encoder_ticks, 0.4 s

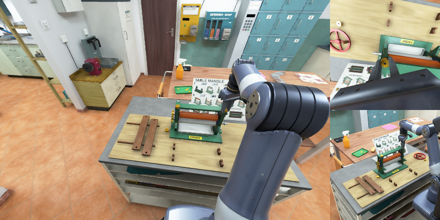R joints 10 34 60 0 86 -35, 564 -84 227, 0 0 -100, -43 90 0, 22. Torso joints 488. Base. Camera 25 165 662, 75 10 -66, 14 -99 0
2156,2431,2731,2049,3031,1647,22,488,0,0,2048

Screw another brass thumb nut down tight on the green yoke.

2156,2430,2734,2050,3028,2231,16,488,0,0,2048
